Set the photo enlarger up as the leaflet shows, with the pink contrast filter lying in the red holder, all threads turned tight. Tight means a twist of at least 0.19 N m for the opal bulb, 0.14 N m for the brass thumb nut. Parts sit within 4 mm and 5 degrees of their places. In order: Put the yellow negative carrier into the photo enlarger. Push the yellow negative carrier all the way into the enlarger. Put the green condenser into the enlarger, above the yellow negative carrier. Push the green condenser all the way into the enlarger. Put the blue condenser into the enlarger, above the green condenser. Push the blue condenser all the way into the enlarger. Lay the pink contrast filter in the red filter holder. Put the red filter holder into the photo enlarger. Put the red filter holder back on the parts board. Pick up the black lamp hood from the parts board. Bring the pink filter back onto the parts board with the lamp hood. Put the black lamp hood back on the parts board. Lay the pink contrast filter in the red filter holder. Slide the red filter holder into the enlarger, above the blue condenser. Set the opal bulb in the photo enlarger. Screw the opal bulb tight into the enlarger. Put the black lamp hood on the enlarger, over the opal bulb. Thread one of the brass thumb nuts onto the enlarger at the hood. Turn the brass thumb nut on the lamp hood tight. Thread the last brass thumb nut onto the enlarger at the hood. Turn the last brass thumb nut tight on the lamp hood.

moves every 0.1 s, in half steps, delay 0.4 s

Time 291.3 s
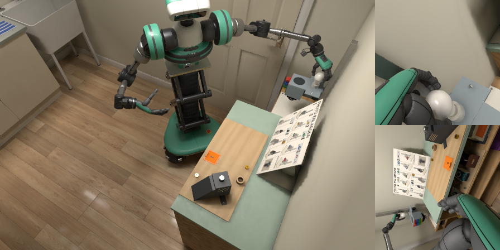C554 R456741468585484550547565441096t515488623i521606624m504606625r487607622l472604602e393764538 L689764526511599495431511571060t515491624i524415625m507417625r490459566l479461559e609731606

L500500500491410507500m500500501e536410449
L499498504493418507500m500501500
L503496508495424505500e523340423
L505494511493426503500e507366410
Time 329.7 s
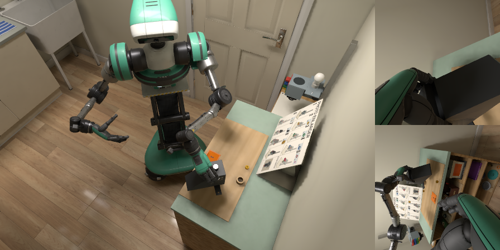C554 R409741426590484539540565435096t515488623i521606624m504606625r487607622l472604602e354763503 L514761372549586509482500598073t514496626i521406627m504408625r487408622l473405607e533735461

B495505502
B489513505
B482521508
B476528510
B471533512
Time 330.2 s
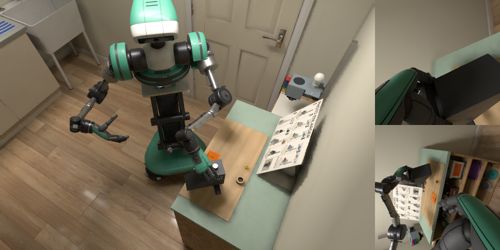C554 R409741426590484539540565436096t515488623i521606624m504606625r487607622l472604602e354763504 L514761373549586510481500598073t515495626i521407627m504408625r487408622l473405607e533735462

B468538514
B465541515
B464542515
B464541515
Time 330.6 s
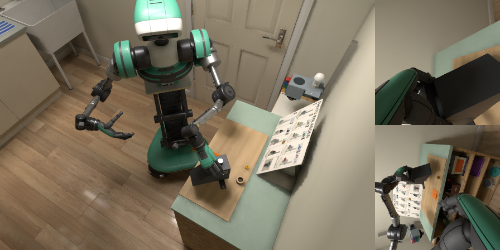C554 R418742434589483542541565437096t515488623i521606624m504606625r487607622l472604602e363763512 L525761383549586511479500598073t515495626i521407627m504408625r487408622l473405607e544735475

B466539514
B469535513
B474530511
B479524510
